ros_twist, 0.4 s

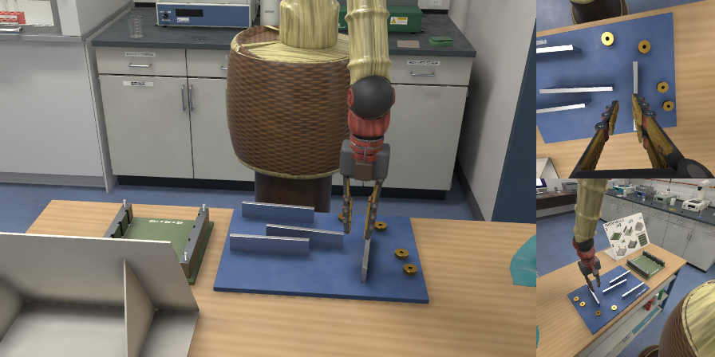R 280 -527 97, -1 0 -100, 99 11 -1, 28. Base. Camera 407 -1542 749, -27 84 -48, 95 30 0

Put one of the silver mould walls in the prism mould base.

twist: {linear: {x: 0.052, y: 0.012, z: -0.021}, angular: {x: 0.01, y: -0.01, z: -0.04}}
gripper: {position: 0.028}
cmd_vel: {linear: {x: 0.000, y: 0.000}, angular: {z: 0.000}}
